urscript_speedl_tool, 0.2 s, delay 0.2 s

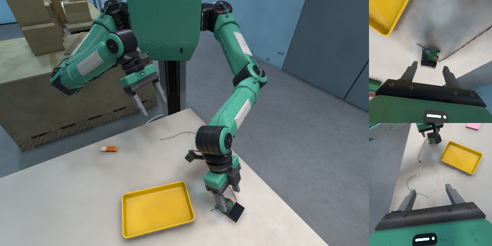R -102 403 533, 40 86 -32, -63 0 -78, 79. L 132 563 298, 29 93 -24, 63 1 78, 68. Camera 617, 0 67 74, 100 0 0

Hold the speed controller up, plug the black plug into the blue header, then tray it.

speedl(in_tool([0.000, 0.000, 0.000, 0.00, 0.00, 0.00]), a=5) # right
rq_move(72) # right
speedl(in_tool([0.000, 0.000, 0.000, 0.00, 0.00, 0.00]), a=5) # left
rq_move(97) # left
